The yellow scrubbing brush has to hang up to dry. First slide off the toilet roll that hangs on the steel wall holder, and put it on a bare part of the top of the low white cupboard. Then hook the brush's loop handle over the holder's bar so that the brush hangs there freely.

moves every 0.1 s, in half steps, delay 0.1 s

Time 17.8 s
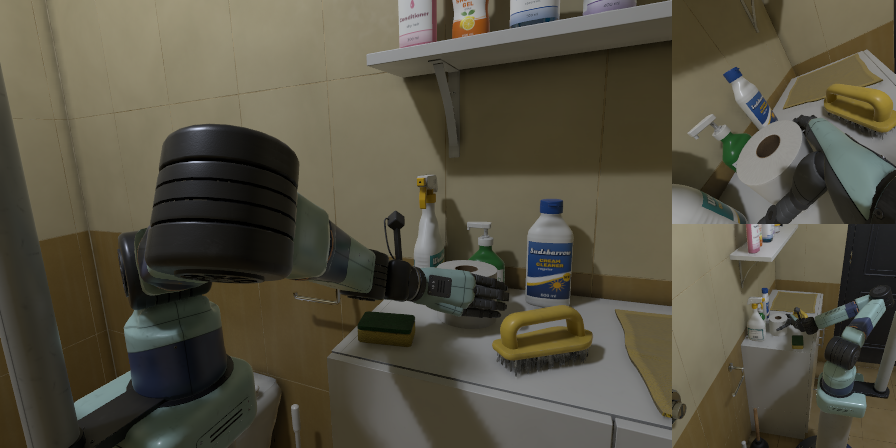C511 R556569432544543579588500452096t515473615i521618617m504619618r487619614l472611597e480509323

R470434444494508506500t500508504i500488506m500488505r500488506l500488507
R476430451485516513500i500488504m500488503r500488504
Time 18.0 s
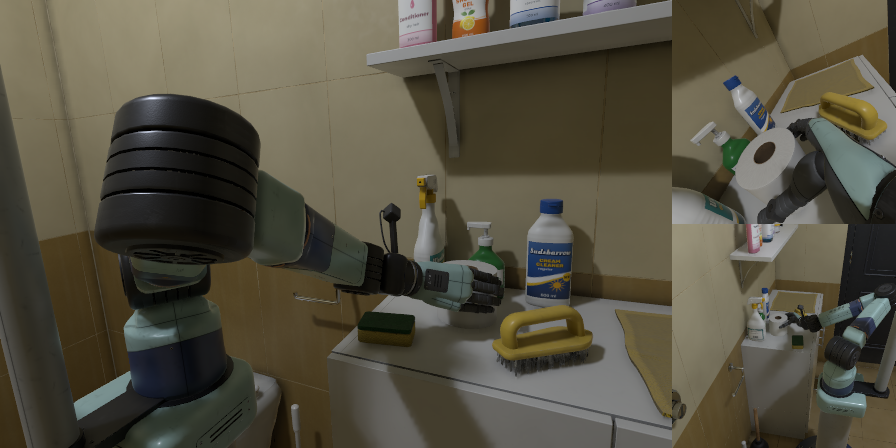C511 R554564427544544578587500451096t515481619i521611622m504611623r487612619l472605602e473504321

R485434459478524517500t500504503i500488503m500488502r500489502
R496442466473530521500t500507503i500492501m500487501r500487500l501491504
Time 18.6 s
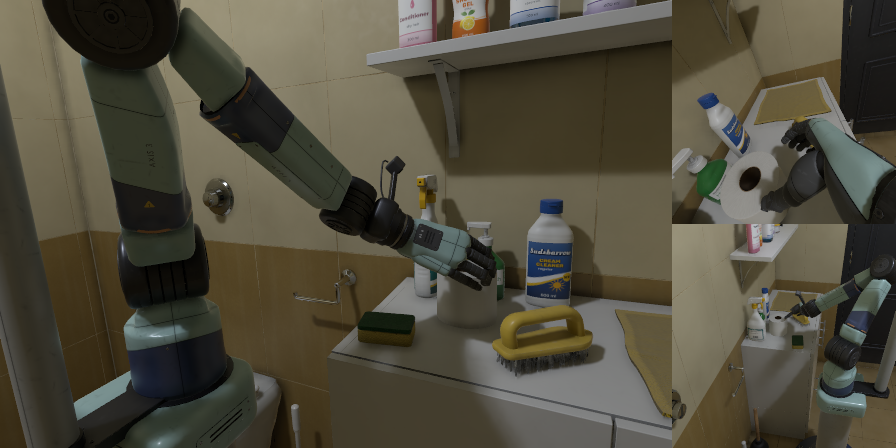C511 R553552416551565557574501433076t515496624i521587625m504587625r488589622l473585609e454463348

R549482457472532525500t500512500i500496500m500496500r500495500
R555488454474530529500t500501500
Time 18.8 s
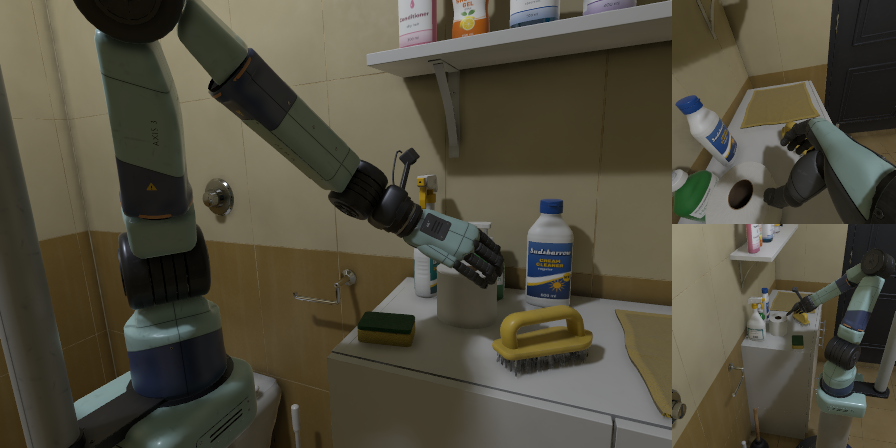C511 R557550413551573547567501426063t515504624i521583625m504583625r488584622l472584609e451455362

R558496452475528533500t500506501i500495500m500496500
R558502450478526536500t500502500i500499500m500499500
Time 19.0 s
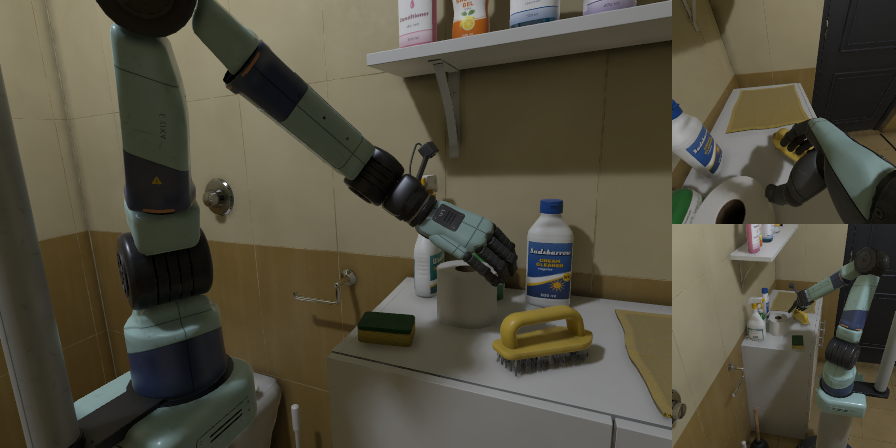C511 R561549408548579537561500421060t515507624i521582625m504582625r488582622l472584609e452453369

R556506451478526538500t500510500i500497500m500499500
R552510452479526540500t500502500i500502500m500501500
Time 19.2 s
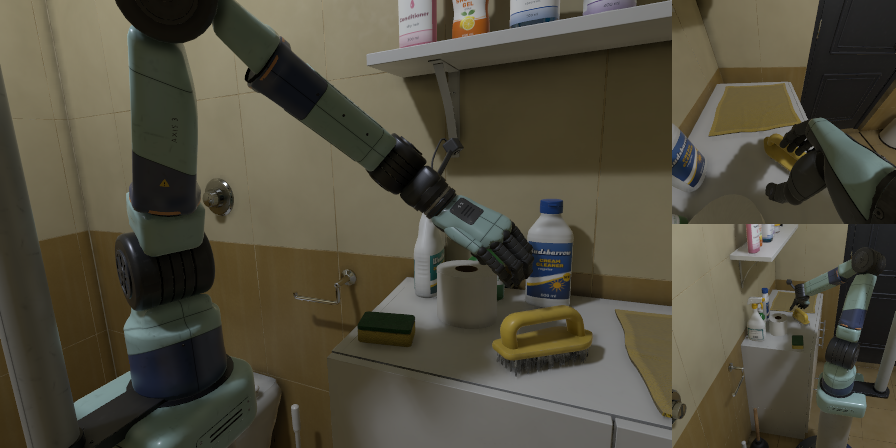C511 R566550404542586528555501416055t515510625i521580625m504580625r488582622l472584609e458454368

R549512455479524540500t500501500
R542514460480522542500
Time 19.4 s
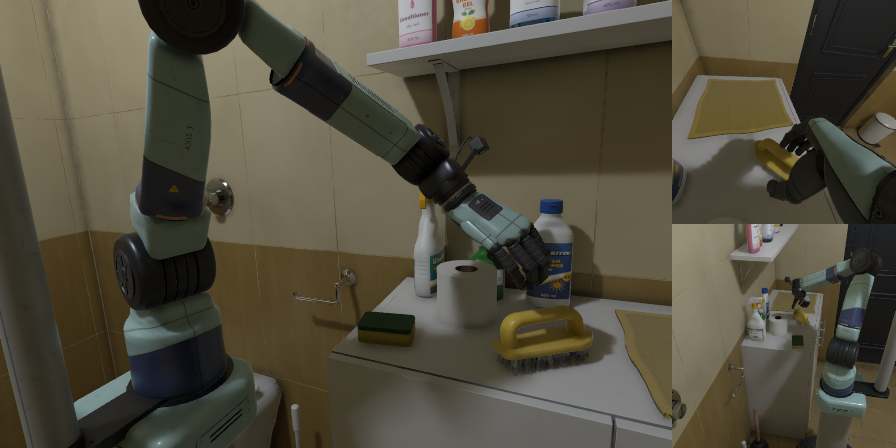C511 R570551400534592520548501412052t515513625i521580625m504581625r488582622l472584609e465457366

R537516463480522542500
R530520470481522540500
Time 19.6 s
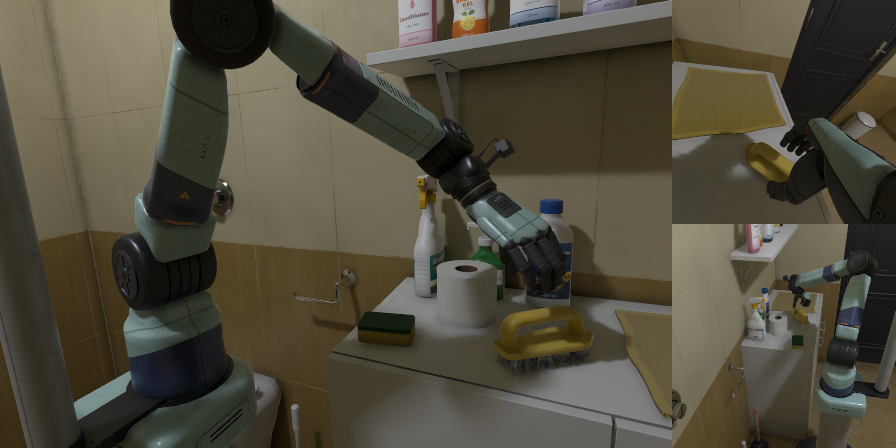C511 R573552396524596513543502410054t515512625i521581625m504581625r488582622l472584609e472461365

R524524478482522537500
R517526486487518531500e570540524
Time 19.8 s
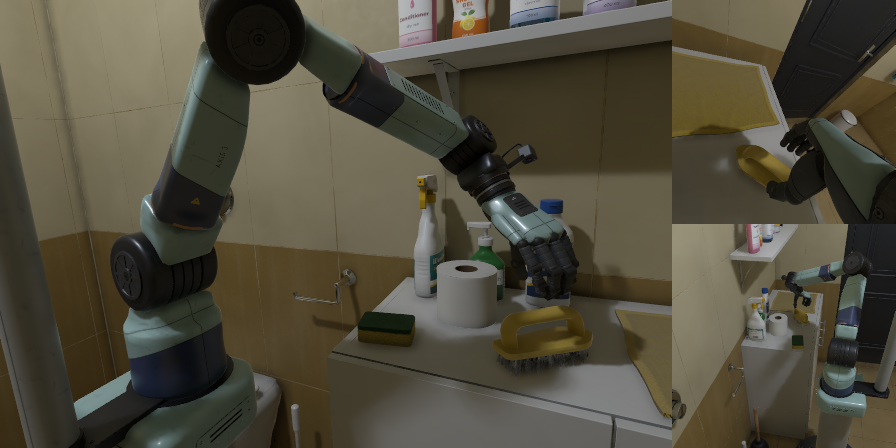C511 R575554393514599507537502407054t515512625i521581625m504581625r488582622l472584609e480466365

R510522493489514524500
R506516498
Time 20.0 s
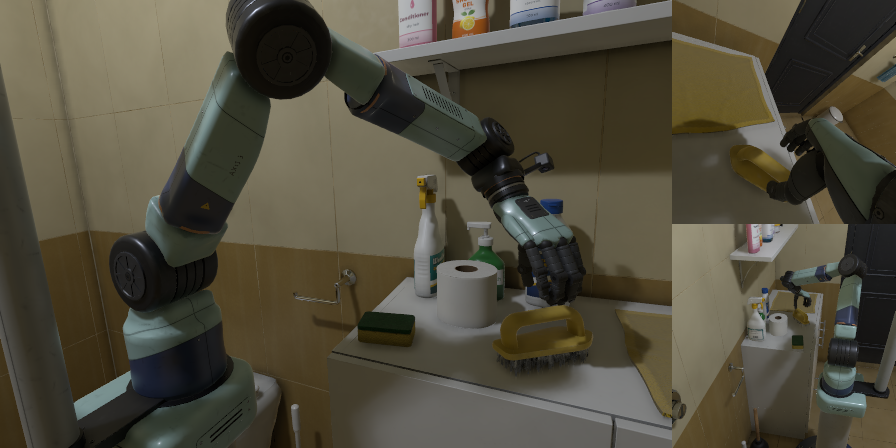C511 R576556392505600503531501405054t515512625i521581625m504581625r488582622l472584609e486469367

R502508499496504508500
hold
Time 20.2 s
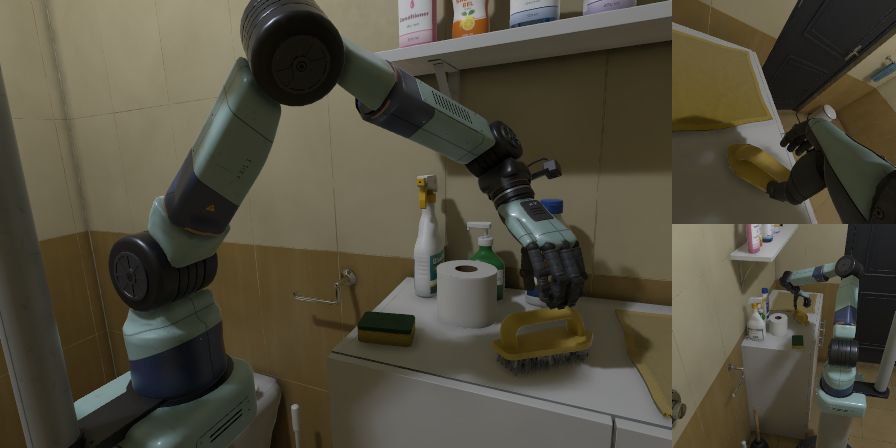C511 R576557392501600501529500404054t515512625i521581625m504581625r488582622l472584609e489471369

hold
hold
